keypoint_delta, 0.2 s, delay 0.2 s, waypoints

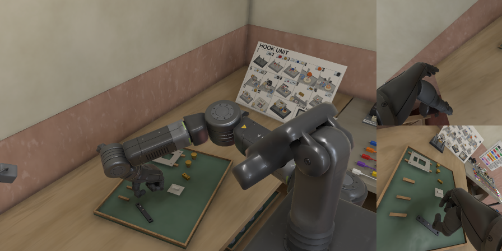R -132 777 804, 0 100 0, 73 0 68, 9, tips 17 30 107, 18 65 108, 7 43 74, -10 41 66, -21 39 59. L -398 520 396, 0 100 0, 78 0 -63, 96, tips 15 12 123, 21 -106 124, 4 -106 125, -13 -107 122, -28 -104 102. Base. Camera 845, -1 55 84, 100 1 0

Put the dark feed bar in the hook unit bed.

R486526474494501500506501500t500499500m500501499r500500499l500500499 L501500501499500499499500498 B500500500
